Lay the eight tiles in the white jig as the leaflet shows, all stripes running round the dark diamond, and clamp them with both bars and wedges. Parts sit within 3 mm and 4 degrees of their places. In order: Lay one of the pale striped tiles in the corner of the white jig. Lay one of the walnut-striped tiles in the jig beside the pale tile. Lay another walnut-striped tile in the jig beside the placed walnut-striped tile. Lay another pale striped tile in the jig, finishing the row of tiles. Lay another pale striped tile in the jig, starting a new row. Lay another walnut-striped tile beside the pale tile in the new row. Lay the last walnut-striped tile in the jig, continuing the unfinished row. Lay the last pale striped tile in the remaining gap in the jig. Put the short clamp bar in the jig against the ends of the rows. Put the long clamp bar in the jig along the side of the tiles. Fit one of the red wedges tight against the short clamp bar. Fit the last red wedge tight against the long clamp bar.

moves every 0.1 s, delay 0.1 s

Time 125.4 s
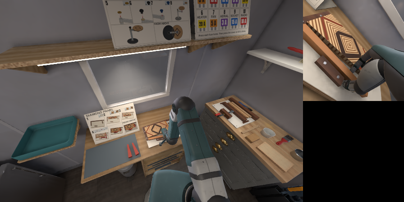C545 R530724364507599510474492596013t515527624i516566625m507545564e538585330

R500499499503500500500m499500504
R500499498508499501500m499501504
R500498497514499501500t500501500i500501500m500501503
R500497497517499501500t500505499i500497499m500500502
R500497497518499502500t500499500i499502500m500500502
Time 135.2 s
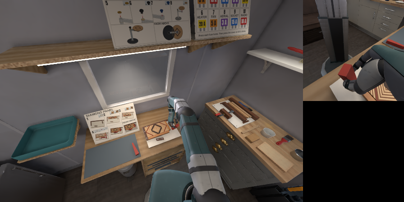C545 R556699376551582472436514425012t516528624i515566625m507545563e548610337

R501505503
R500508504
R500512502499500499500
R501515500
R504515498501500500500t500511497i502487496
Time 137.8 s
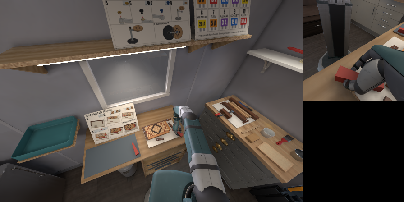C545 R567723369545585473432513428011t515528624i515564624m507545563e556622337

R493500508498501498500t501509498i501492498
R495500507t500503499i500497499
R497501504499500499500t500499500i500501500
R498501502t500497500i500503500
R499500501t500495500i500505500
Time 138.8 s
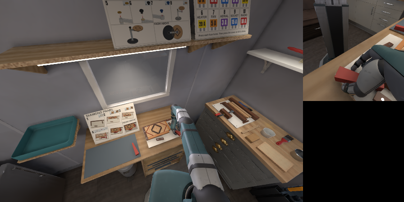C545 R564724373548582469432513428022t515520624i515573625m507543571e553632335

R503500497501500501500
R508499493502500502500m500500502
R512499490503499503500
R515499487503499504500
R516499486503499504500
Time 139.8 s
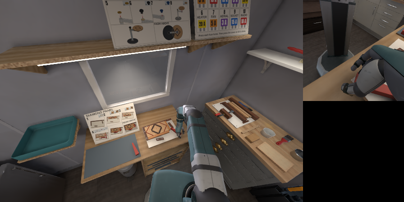C545 R573723365542588476432513428023t515520624i515573626m507543574e560614336

hold
hold
R502499501503498502500
R505499501505495504500
R508498502508492507500
R510497503510489508500
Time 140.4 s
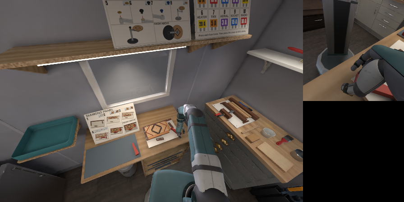C545 R574723365539590483435514426023t515520624i515573626m507543574e562609336

R511497503511488508500
R510497503510489507500
R505498503507492504500
R500499504504495502500
R496499505
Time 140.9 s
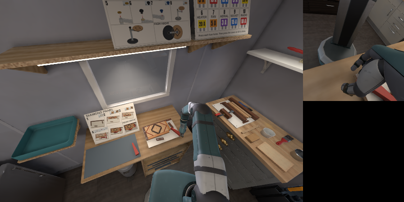C545 R578722368529595505448520417023t515520624i515573626m507543574e564600334

R494500506
R492500505499500499500
R490500504
R487500504499501498500
R485500503499501498500
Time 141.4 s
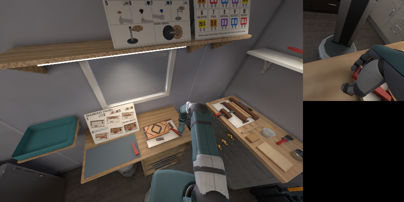C545 R574722371531595505449521417023t515520624i515573626m507543574e561602335

R484500502499501498500
R483500502498501498500
R483500503498501498500
R483501504499501497500
R485500506499500498500
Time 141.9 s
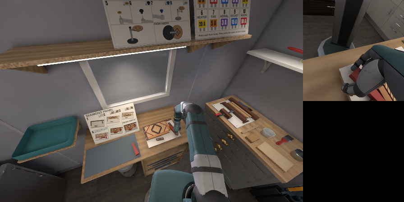C545 R565722372535593502449521417023t515520624i515573626m507543574e554604336

R486500508498500498500
R489500511499501498500
R491500513499501498500
R493501512
R495501511
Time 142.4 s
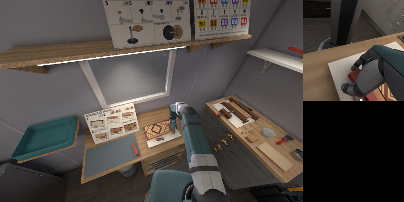C545 R558722378539592499448521417023t515520624i515573626m507543574e549612337

R496500509
R497500506500500500500
R498500505
R499500504500500500500
hold
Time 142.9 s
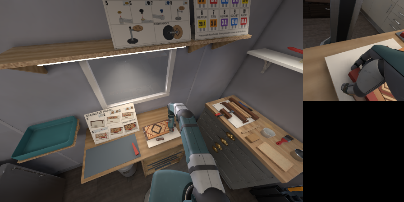C545 R556722381540592499449521417023t515520624i515574626m507543574e548616337

hold
R501499499
R502496498
R501490496502502499500
R498483494504503498500
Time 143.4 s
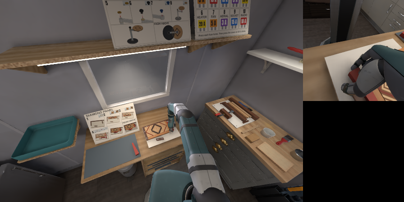C545 R556721381540592499449521417023t515520624i515574626m507543574e548612337

R489479490508503497500
R479480485512504496500
R470486480515504496500
R466494476517503497500i500501500
R464499475517503499500
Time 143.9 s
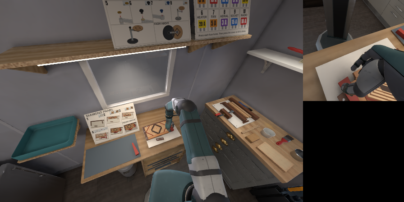C545 R547712375545588513445539426023t515520624i515573626m507543574e542591333

R464500475517503500500
R464501475517503502500
R464501475517503503500
R464501476517503505500
R463501476517502507500
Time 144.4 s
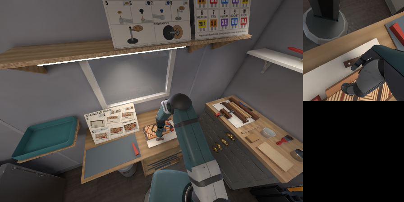C545 R524712361545580540440561448023t515520624i515574626m507543574e526572321

R462501476516502508500
R462500476515502510500
R461501475514502511500
R461501476513501512500
R462501476512501514500
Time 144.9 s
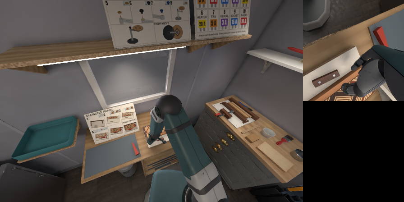C545 R506712350535573559428561467023t515520624i515574626m507543574e516569314

R462501476511501515500t500499501
R462501476509500515500
R464501477508500516500
R465501478507500517500
R465502478506499517500
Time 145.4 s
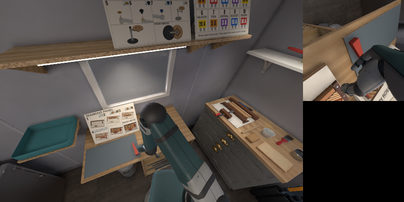C545 R484712337515567573411542480025t515519625i515574626m507543574e499575306

R468506479505499517500
R472511481504500517500
R480513487503500514500
R488512493502500510500
R495508496
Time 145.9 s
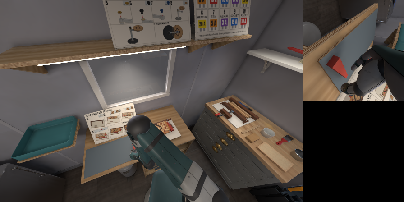C545 R470716329497563578403518482024t515519625i515574626m507543574e489587304

hold
hold
hold
R500505500
R500512500t500501500
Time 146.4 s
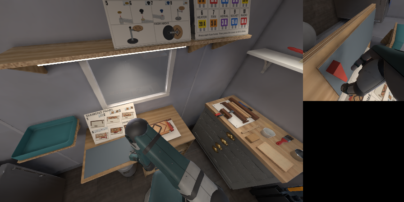C545 R468718328495562578403514482024t515519625i515574626m507543574e487591303

R500517501500500501500
R500518501t500506500i500494500
R501514500500500500500
R500507499t500506500i500494500
R500503499t500501500i500498500
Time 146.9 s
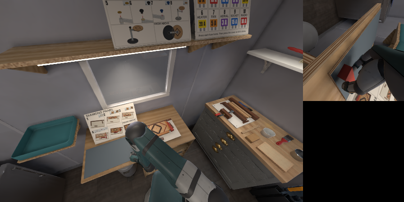C545 R468726328495562578403514482016t515525625i515569626m507543574e485600305

R500501500t500506499i500494499m500500499
Rt500511497i501489497m500500497
Rt501514496i502487496
Rm500500497
Rt501512497i502488497m500500497
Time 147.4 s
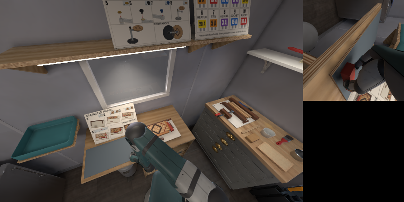C545 R468727328495562578403514482010t515529624i516565625m507543571e485600305

Rm500500497
Rm500500497
Rm500500497
R500498500
R501493500500500499500m500500497
R501487500500499497500
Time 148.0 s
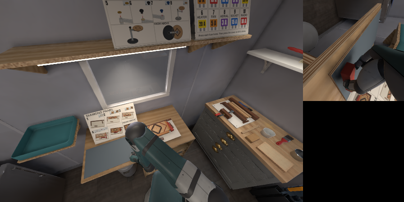C545 R468725328495562578403514482010t515529624i516565625m507544566e486599305

R502480501500497493500
R504474502499495488500m500501498
R510472505499494485500
R515473507498494484500
R520478510497495483500
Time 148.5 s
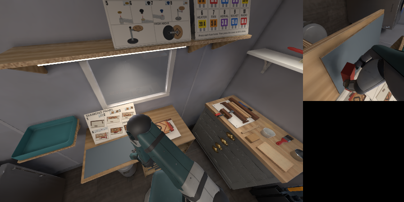C545 R472714329501563578409532475011t515529624i516565625m507544563e490583302

R523484513496496483500
R526489515496496483500
R527491516495495483500
R528491516493495483500
R529490516492495484500
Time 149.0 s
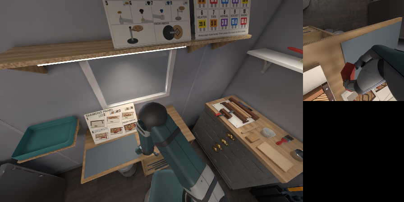C545 R486706336516568572429558461011t515529624i516565625m507545563e505565302

R529490516492495485500
R530491517491494486500
R530491517489494487500
R531490517488494488500
R531490518487494489500
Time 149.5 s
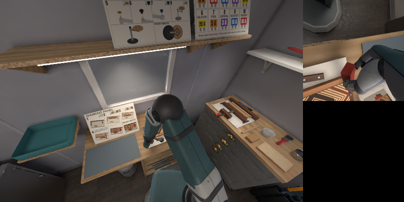C545 R501701343525574563449565444011t515529624i516565625m507545563e514560305

R531491518486494490500
R531492518485494492500
R531493518485494493500
R531494517484494495500
R530494517483494496500t502511497
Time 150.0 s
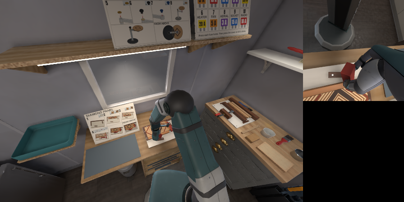C545 R518697352531584544467553422011t515529624i516565625m507545563e524561311

R529495516483494498500
R527497516483495499500
R526502516483495501500
R524506514484495502500
R516508510488496502500
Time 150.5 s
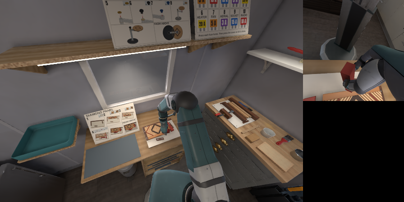C545 R535696361528594518477525406011t516529624i516565625m507545563e534571322

R508509506492497502500
R502506502496498501500
R500502500
hold
hold
hold
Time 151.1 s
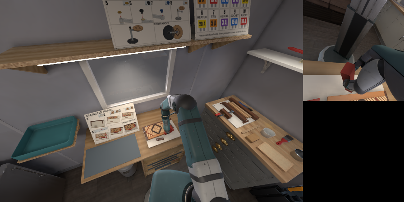C545 R538699363525596509481514403011t516529624i516565625m507545563e537580328

R499501499500499500500
R499502499
R499505499500498501500
R498507498499497501500
R498511498499498501500
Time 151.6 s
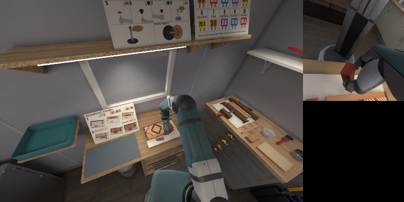C545 R538701362524597509484513402011t516529624i516565625m507545563e536581328

R500515499500499501500
R504515499
R508513499501500502500
R513512499501499503500
R517512498500499503500
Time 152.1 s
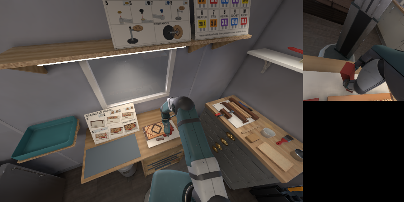C545 R541709362521597510485513402011t517529624i516565625m507545563e538585330

R518515499500500503500
R517516500501500503500
R514517500501500503500
R511518500
R508517501501500502500
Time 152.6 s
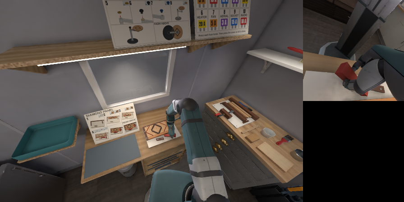C545 R549718361516598510484513402010t517529624i516565625m507545563e545591333

R506515501
R503511500500500501500
R501507500
R500503500
hold
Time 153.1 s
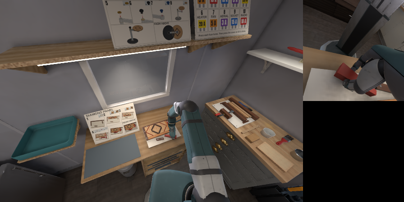C545 R551723362514598511484513402010t517529624i516564625m507545563e547595334

hold
hold
hold
R499500501
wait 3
R497500499500500500500
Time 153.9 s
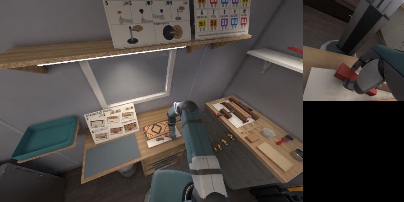C545 R551723362514598511485513402010t517529624i516564625m507545563e546596334

R494500498500500499500
R491500498500500498500
R489500498500501498500
R488500498499501498500
R489500498499500498500t500508498i501491498
